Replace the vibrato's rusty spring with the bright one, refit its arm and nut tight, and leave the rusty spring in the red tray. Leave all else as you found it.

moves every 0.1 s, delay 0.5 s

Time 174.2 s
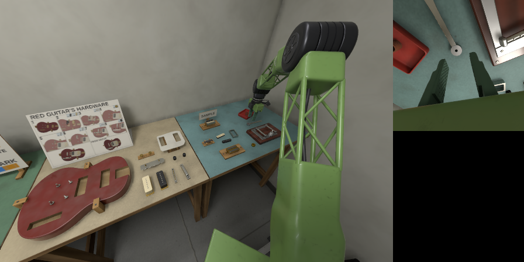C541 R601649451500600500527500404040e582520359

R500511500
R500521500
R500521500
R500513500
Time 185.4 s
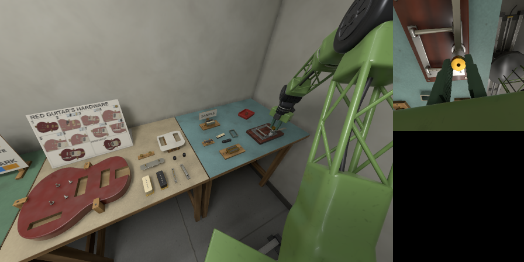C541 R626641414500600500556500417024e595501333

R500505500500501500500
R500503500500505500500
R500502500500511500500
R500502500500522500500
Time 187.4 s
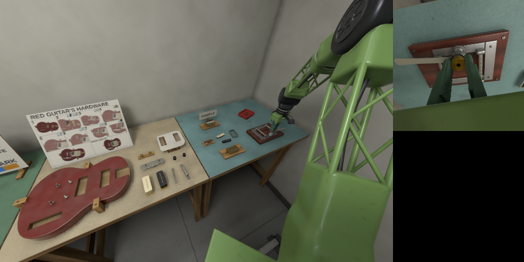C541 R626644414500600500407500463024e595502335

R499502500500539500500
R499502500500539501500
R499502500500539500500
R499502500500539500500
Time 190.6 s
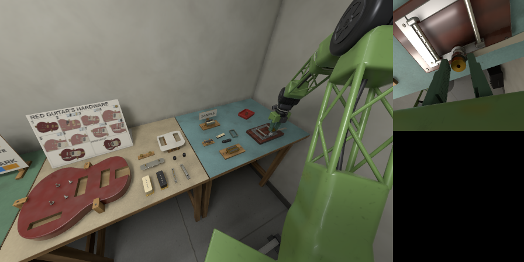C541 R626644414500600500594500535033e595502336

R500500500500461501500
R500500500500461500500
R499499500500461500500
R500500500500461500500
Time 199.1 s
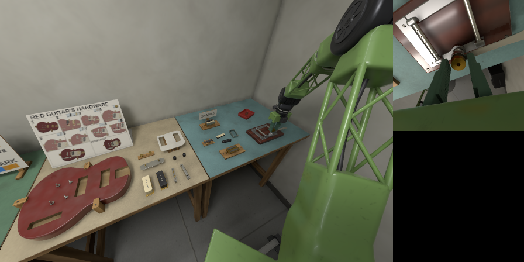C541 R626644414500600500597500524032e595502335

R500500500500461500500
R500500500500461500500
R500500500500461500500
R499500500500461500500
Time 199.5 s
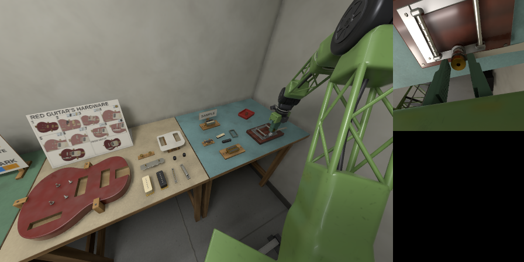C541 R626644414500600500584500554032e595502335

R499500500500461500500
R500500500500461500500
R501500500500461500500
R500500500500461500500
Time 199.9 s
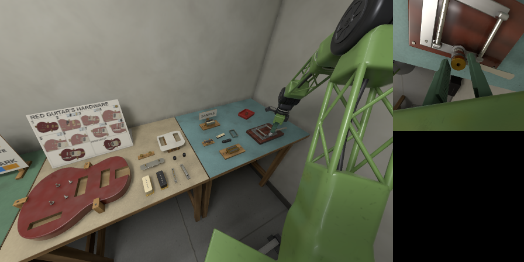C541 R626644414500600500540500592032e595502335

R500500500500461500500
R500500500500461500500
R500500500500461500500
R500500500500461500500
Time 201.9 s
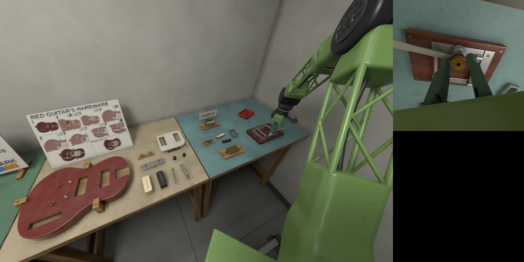C541 R626644414500600500446500416032e595502335

R500500500501461500500
R500499500500464500500
R500500500500478500500
R500500500500492500500
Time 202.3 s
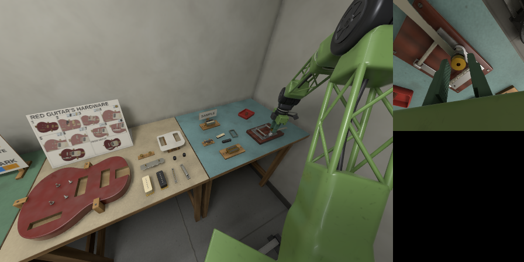C541 R626644414500600500502500400032e595502335

hold
hold
R500500500500500500468
hold
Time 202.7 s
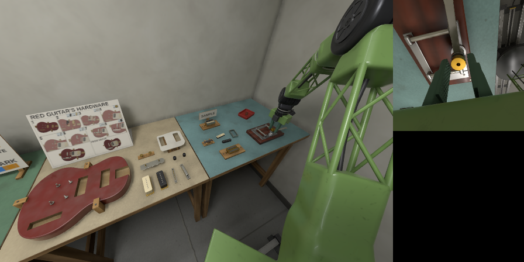C541 R626644414500600500554500416032e595502335

hold
hold
R500500500500503500500
R500500500500517500500
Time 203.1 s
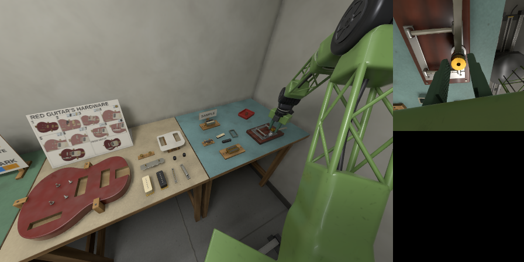C541 R626644414500600500556500417032e595502335

R500500500500532500500
R500500500500538500500
R500500500500539500500
R500500500500539500500
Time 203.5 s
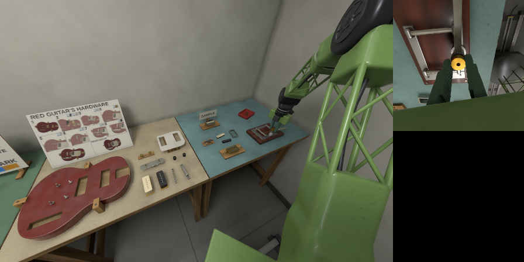C541 R626644414500600500556500417024e595502335

R500500500500539500500
R500500500500539500500
R500500500500539500500
R500500500500539500500
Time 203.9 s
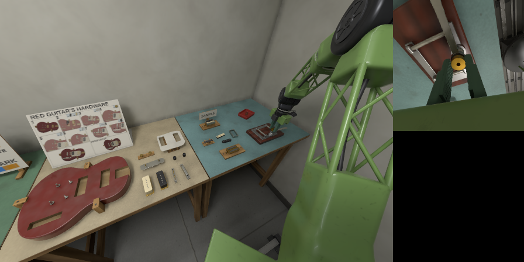C541 R626644414500600500513500401024e595502335

R500500500500539500500
R500500500500539500500
R500500500500539500500
R500500500500540500500
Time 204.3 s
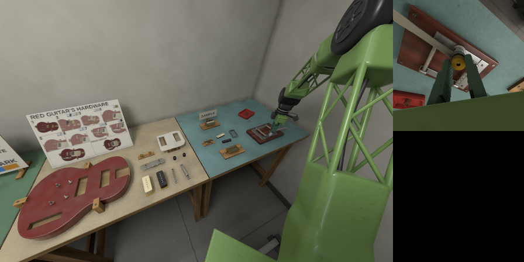C541 R626644414500600500455500411024e595502335

R500500500500540500500
R500500500500539500500
R500500500500539500500
R500500500500539500500
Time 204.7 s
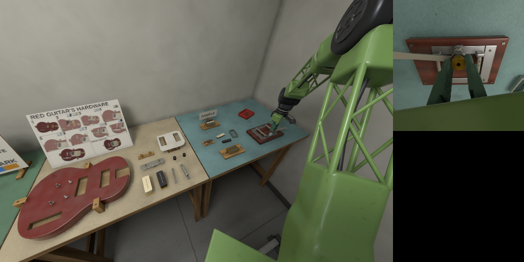C541 R626644414500600500413500451024e595502335

R499500500500539500500
R499500500500539500500
R500500500500539501500
R500500500500539501500
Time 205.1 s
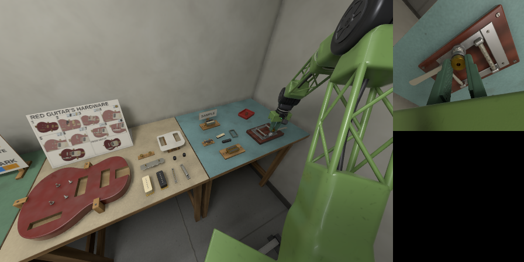C541 R626644414500600500400500509024e595502335

R500500500500539500500
R499500500500539500500
R499500500500539500500
R499500500500539500500
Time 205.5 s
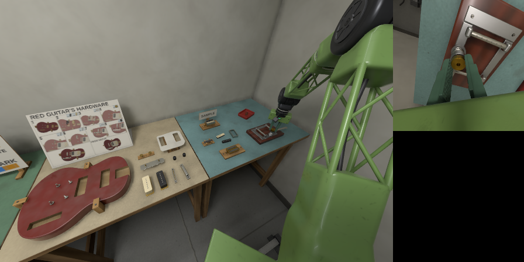C541 R626644414500600500422500563024e595502335

R500500500500540500500
R500500500500540500500
R499500500500539500500
R499500500500539500500
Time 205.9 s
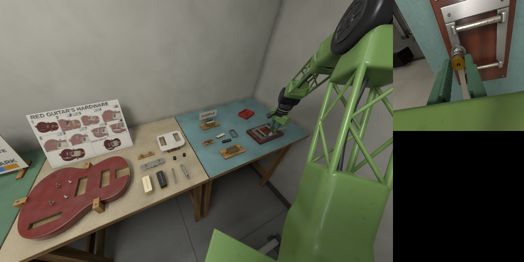C541 R626644414500600500471500596024e595502335

R499500500500539500500
R500500500500539500500
R500500500500539500500
R499500500500539500500
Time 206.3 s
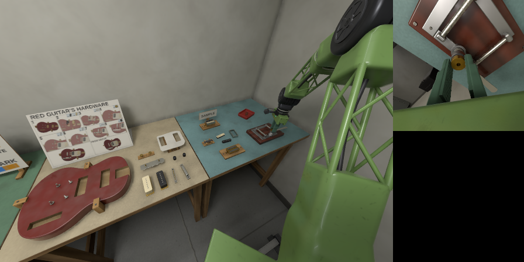C541 R626644414500600500530500595024e595502335

R499500500500536500500
R499500500500523500500
hold
hold
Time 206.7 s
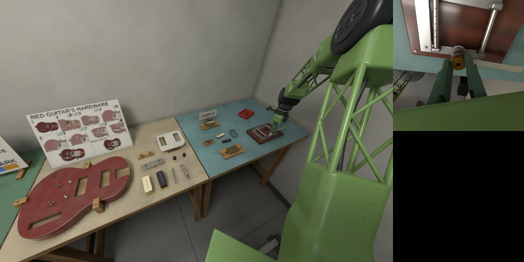C541 R626644414500600500578500562024e595502335

hold
R500500500500500500510
R500500501500500500509
hold
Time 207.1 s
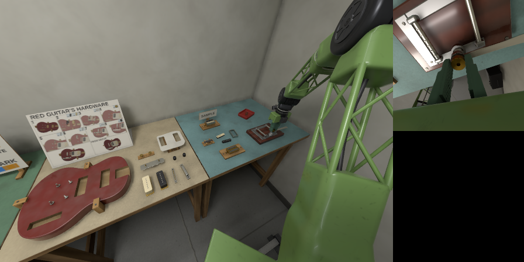C541 R626644414500600500597500524024e595502335

R500500500
R500500499500490500500
R500500500500475500500
R500500500500465500500
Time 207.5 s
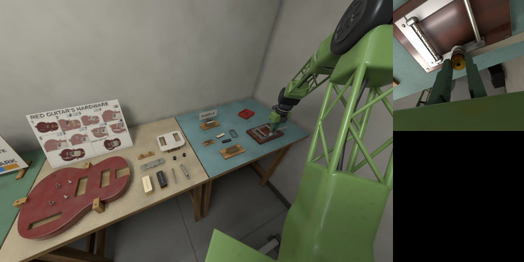C541 R626644414500600500597500524032e595502335

R500500500500461500500
R500500500500460500500
R500500500500461500500
R500500500500461500500
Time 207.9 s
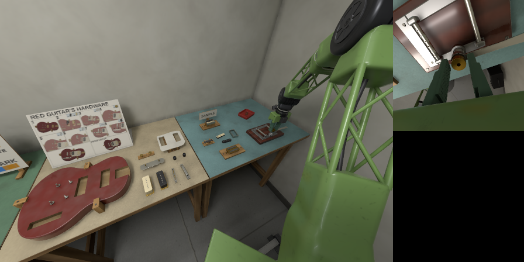C541 R626644414500600500594500535033e595502335

R500500500500461501500
R500500500500461501500
R500500500500461500500
R500500500500461500500
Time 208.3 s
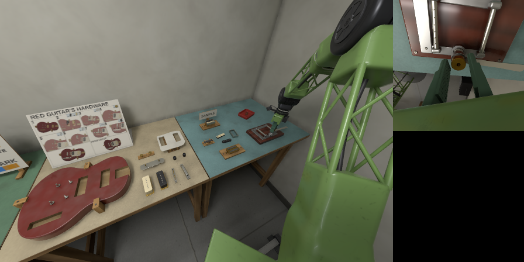C541 R626644414500600500559500581033e595502335

R500500500500461500500
R500500500500461500500
R499500500500461500500
R500500500500461500500
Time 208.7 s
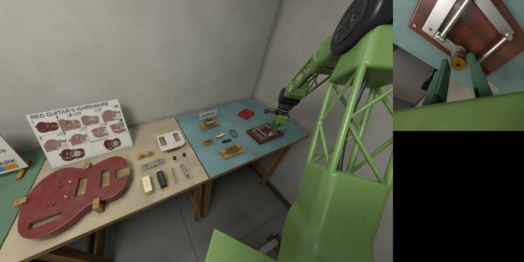C541 R626644414500600500504500600033e595502335

R500500500500461500500
R500500500500461500500
R500500500500461500500
R500500500500461500500
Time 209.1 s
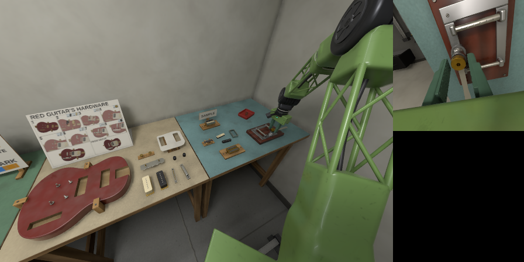C541 R626644414500600500447500585033e595502335

R500500500500461500500
R500500500500461500500
R500500500500461500500
R500500500500461500500
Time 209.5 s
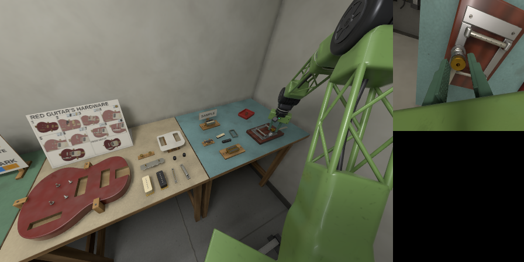C541 R626644414500600500409500541033e595502335

R500500500500461500500
R500500500500461500500
R500500500500461500500
R500500500500461500500
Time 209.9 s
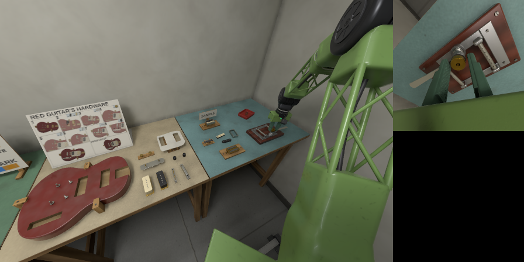C541 R626644414500600500402500482033e595502335

R500500500500461500500
R500500500500461500500
R500500500500460500500
R500500500500460500500
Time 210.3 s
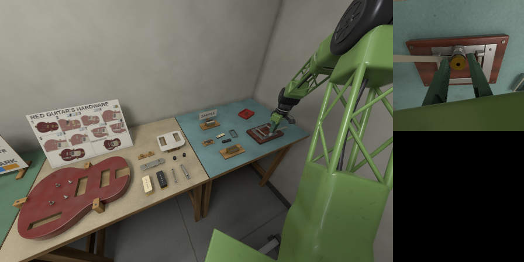C541 R626644414500600500428500430033e595502335

R500500500500461500500
R500500500500461500500
R500500500500461500500
R500500500500470500500
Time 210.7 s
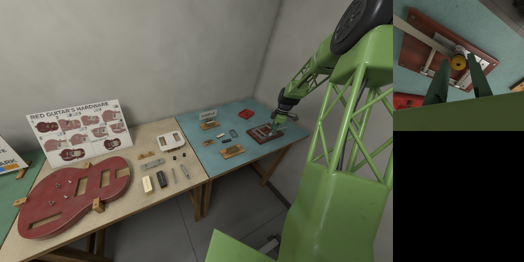C541 R626644414500600500480500402033e595502335

R500500500500486500500
hold
hold
R500500500500500500467
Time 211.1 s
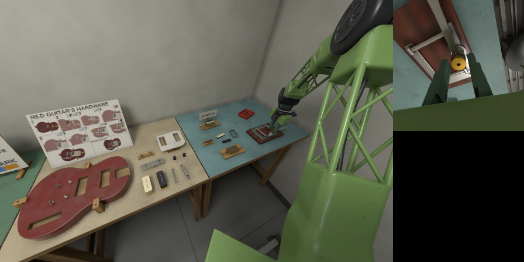C541 R626644414500600500539500408033e595502335

hold
hold
hold
R500500500500503500500
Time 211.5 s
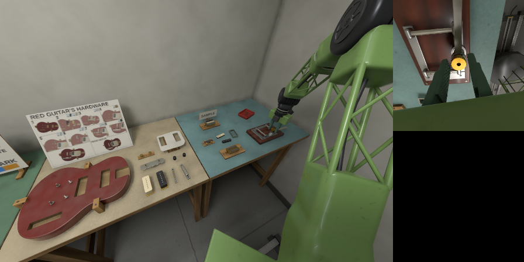C541 R626644414500600500556500417033e595502335

R500500500500517500500
R500500500500531500500
R500500500500538500500
R500500500500539500500
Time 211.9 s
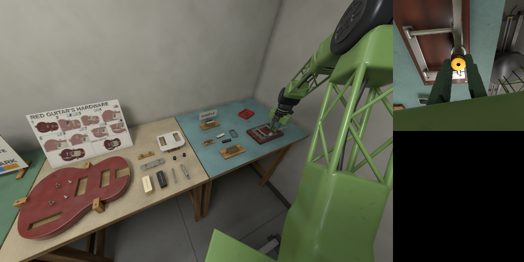C541 R626644414500600500556500417024e595502335

R500500500500539500500
R500500500500539500500
R500500500500539500500
R500500500500539500500
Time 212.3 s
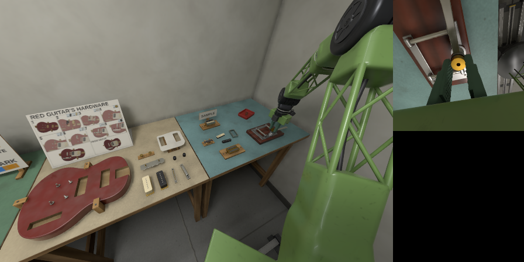C541 R626644414500600500528500404024e595502335

R500500500500539500500
R500500500500540500500
R500500500500540500500
R500500500500539500500
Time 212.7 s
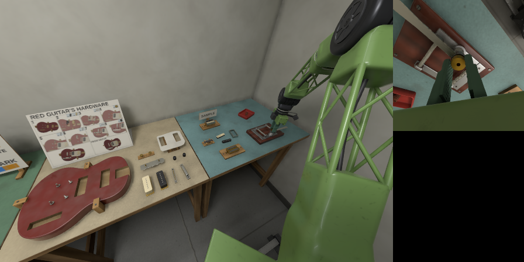C541 R626644414500600500469500405024e595502335

R500500500500539500500
R500500500500539500500
R500500500500539500500
R500500500500539500500
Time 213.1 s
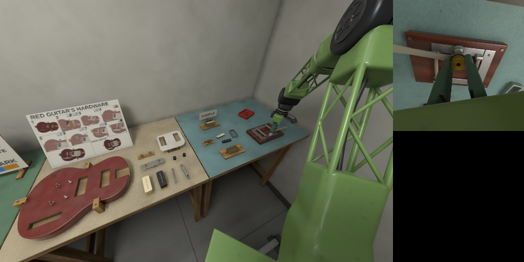C541 R626644414500600500421500439024e595502335

R500500500500539500500
R500500500500539500500
R500500500500539500500
R500500500500539500500
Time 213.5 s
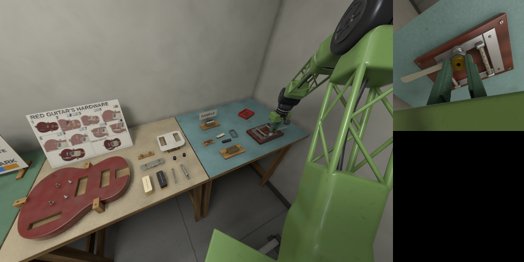C541 R626644414500600500400500494024e595502335

R499500500500539500500
R499500500500539500500
R500500500500539500500
R500500500500540500500
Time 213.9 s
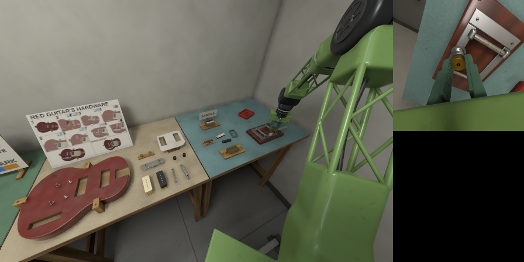C541 R626645414500600500414500551024e595502335

R499500500500540500500
R499500500500540500500
R500500500500540500500
R500500500500540500500
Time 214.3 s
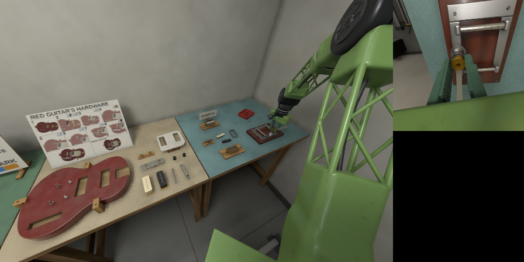C541 R626645414500600500457500590024e595502335

R500500500500539500500
R500500500500540500500
R500500500500540500500
R500500500500540500500
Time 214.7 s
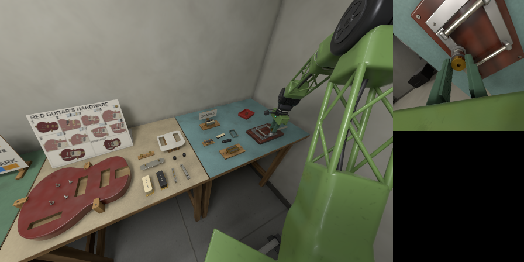C541 R625645414500600500515500599024e595502335

R500500500500540500500
R500500500500537500500
R500500500500523500500
R500500500500508500500
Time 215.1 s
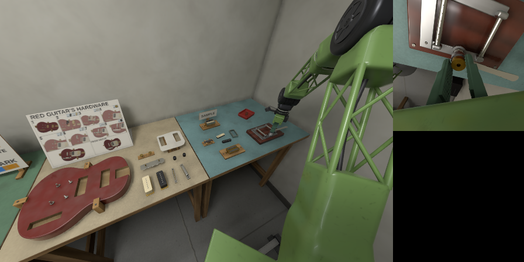C541 R626645414500600500568500573024e595502335

hold
hold
R500500500500501500529
hold
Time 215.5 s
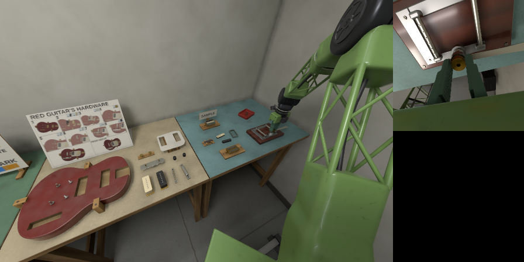C541 R626645414500600500596500528024e595502335

hold
hold
hold
hold
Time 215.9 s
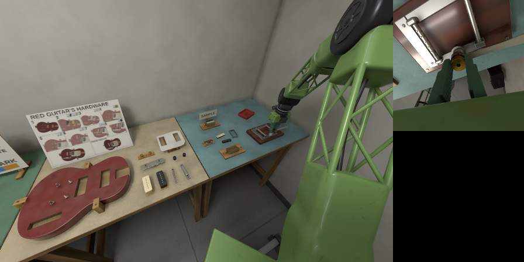C541 R626645414500600500597500525024e595502335

R500497500
R500491500
R500485499
R500481500
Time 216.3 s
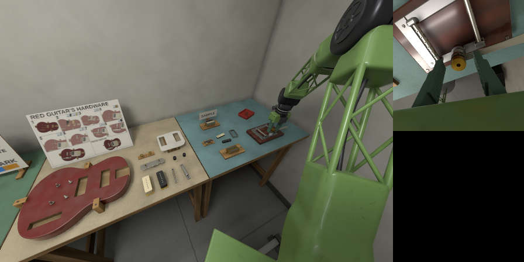C541 R626645414500600500597500525053e595502335

R500478500
R500475500
R500469499
R499461499
R497458494
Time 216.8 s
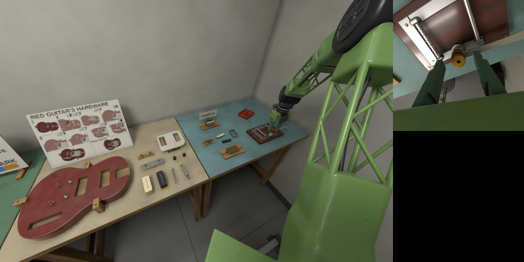C541 R626640414500600500597500525053e594500332

R494461485
R492470477
R490482473
R492492478
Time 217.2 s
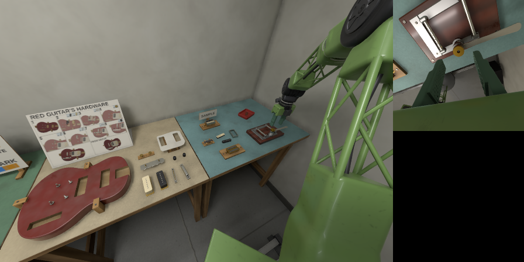C541 R626627414500600500597500525053e591495326

R496498490
hold
R500501501
hold
